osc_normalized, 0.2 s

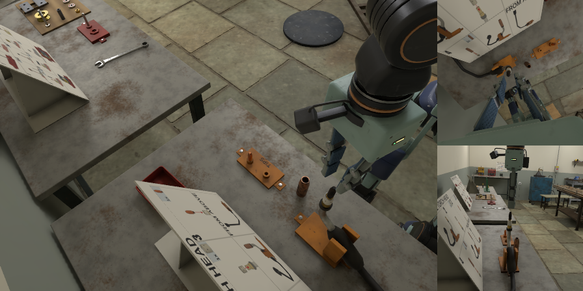R 526 -180 254, 0 0 -100, -37 -93 0, 25. Camera 812 -141 699, -38 -43 -82, -66 75 -8

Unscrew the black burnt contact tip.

[0.011, 0.009, -0.002, 0.004, 0.012, -0.014, 0.64]
